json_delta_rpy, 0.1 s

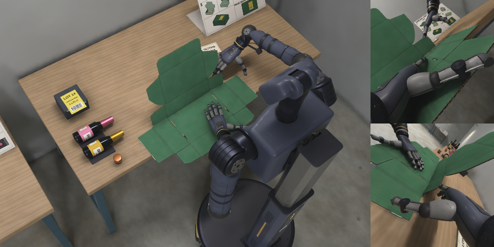R 568 -252 811, 0 10 -99, 1 99 10, 96, tips 104 11 83, 24 138 104, 3 122 124, -14 116 119, -32 104 102. L 378 -53 730, 34 -21 -92, -85 35 -40, 96, tips 122 -1 32, 34 -142 98, 7 -153 102, -15 -145 97, -39 -123 86. Base. Camera -336 769 2502, 39 -34 -86, -60 -80 4

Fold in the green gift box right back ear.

{"right": {"grip": 0.90, "thumb": {"thumb_x": -2.1, "thumb_y": -0.8, "thumb_z": 1.2}, "index": {"index_x": 0.0, "index_y": -2.0, "index_z": 1.2}, "middle": {"middle_x": 0.1, "middle_y": -4.3, "middle_z": 1.0}, "ring": {"ring_x": 0.1, "ring_y": -4.3, "ring_z": 1.1}, "little": {"little_x": 0.6, "little_y": -2.9, "little_z": 0.8}}, "left": {"index": {"index_x": -6.0, "index_y": 1.2, "index_z": 0.8}, "middle": {"middle_x": -2.2, "middle_y": 0.0, "middle_z": 0.2}, "ring": {"ring_x": -2.3, "ring_y": 0.1, "ring_z": 0.2}, "little": {"little_x": -1.1, "little_y": -1.9, "little_z": -2.0}}}
